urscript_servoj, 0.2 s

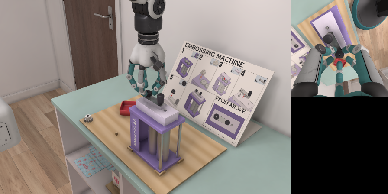R joints 1 33 107 0 39 -97, 574 -8 258, 0 0 -100, -11 99 0, 36, tips 0 -26 147, 25 -8 146, 15 21 147, -15 21 146, -25 -8 146. Torso joints 858. Base. Camera 74 -512 653, 60 61 -52, 72 -69 1
servoj([0.0160, 0.5808, 1.8752, -0.0023, 0.6847, -1.7002])
rq_move(197)
set_thumb([0.000, -0.026, 0.147])
set_index([0.025, -0.008, 0.146])
set_middle([0.015, 0.021, 0.147])
set_ring([-0.015, 0.021, 0.146])
set_little([-0.025, -0.008, 0.146])
set_torso([0.858])
set_base([0.000, 0.000, 0.0000])

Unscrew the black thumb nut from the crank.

servoj([0.0171, 0.5812, 1.8742, -0.0025, 0.6872, -1.2475])
rq_move(196)
set_thumb([0.000, -0.027, 0.147])
set_index([0.025, -0.009, 0.146])
set_middle([0.016, 0.021, 0.147])
set_little([-0.025, -0.008, 0.147])
